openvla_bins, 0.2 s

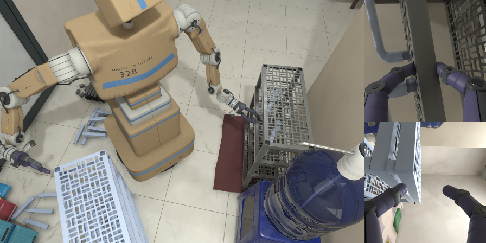R -567 190 989, 92 31 -24, -3 -55 -84, 49, tips 0 -33 146, 0 33 146. L 426 -6 1398, 77 62 -13, -18 41 89, 22, tips 0 20 146, 0 -19 146. Camera 1588, -1 -55 -83

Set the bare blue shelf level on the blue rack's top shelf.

128 128 128 128 128 128 99 128 128 128 128 128 128 126 128 128 128 128 128 16 128 128 128 128 128 128
